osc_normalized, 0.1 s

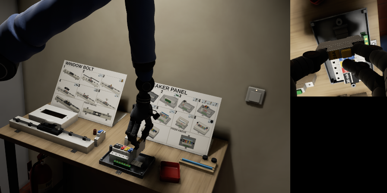R 154 -762 130, -1 0 -100, -68 74 1, 30, tips 0 -28 176, 15 32 178, -15 17 175. Base. Camera -967 -581 829, 90 -15 -40, -12 -99 9

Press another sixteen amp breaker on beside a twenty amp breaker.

[0.002, 0.008, -0.045, 0.000, 0.000, 0.000, 0.80, 0.000, 0.000, 0.000, 0.000, 0.000, 0.000, 0.000, 0.000, 0.000, 0.000, 0.000, 0.000]
